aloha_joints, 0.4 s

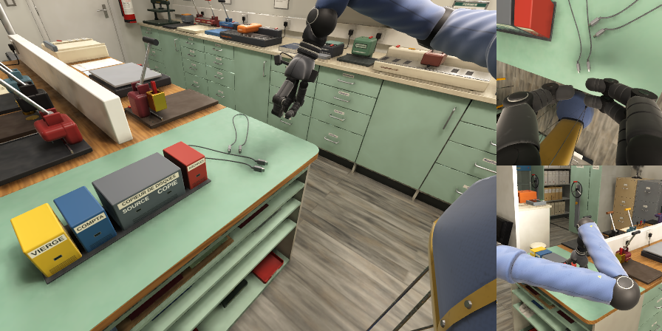R joints 65 79 -48 134 -84 8 -118, 564 -376 187, 22 30 -93, -7 -94 -32, 16, tips 0 -19 158, 15 19 159, -15 19 159. Torso joints 654. Camera 340 271 512, 36 -71 -61, -89 -46 1
[1.127, 1.372, -0.835, 2.337, -1.466, 0.137, -2.066, 0.10, 0.000, -0.019, 0.158, 0.015, 0.019, 0.159, -0.015, 0.019, 0.159, 0.654]

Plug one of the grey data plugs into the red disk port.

[1.385, 1.324, -1.156, 2.318, -1.467, 0.116, -2.075, 0.10, 0.000, -0.020, 0.158, 0.015, 0.018, 0.160, -0.015, 0.018, 0.160, 0.651]
